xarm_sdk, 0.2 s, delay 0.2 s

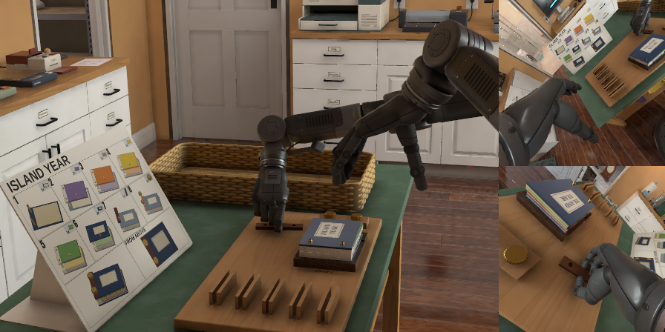R 585 -275 14, 0 0 -100, -5 100 0, 8, tips 18 30 107, 18 63 108, 6 44 65, -10 41 58, -21 41 52. L 370 218 302, 0 0 -100, -95 31 0, 96, tips 15 12 123, 21 -106 124, 4 -106 125, -13 -107 122, -28 -104 102. Base. Camera 390 1337 667, 15 -94 -29, -99 -15 -3
right.set_servo_cartesian([585.2, -275.4, 14.3, 180.0, 0.1, -177.3])
right.set_gripper_position(74)
right.move_thumb(17.5, 29.9, 106.5)
right.move_index(17.7, 62.7, 107.8)
right.move_middle(6.3, 43.8, 65.1)
right.move_ring(-9.6, 40.9, 57.7)
right.move_little(-21.5, 40.6, 52.4)
left.set_servo_cartesian([370.2, 217.9, 302.0, -179.8, 0.0, -107.8])
left.set_gripper_position(850)
left.move_thumb(15.1, 12.0, 123.1)
left.move_index(21.1, -105.7, 124.2)
left.move_middle(4.0, -106.2, 125.3)
left.move_ring(-12.5, -106.9, 121.6)
left.move_little(-28.1, -104.4, 102.2)
base.move(0.0, 0.0, 0.0)

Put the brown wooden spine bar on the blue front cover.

right.set_servo_cartesian([580.0, -262.5, 46.6, 180.1, 0.0, -181.3])
right.set_gripper_position(0)
right.move_thumb(17.6, 35.4, 104.1)
right.move_index(18.8, 55.6, 104.5)
right.move_middle(6.3, 44.8, 63.1)
right.move_ring(-10.6, 41.9, 56.7)
right.move_little(-21.3, 41.0, 51.6)
left.set_servo_cartesian([370.1, 217.8, 302.2, -179.8, 0.0, -107.8])
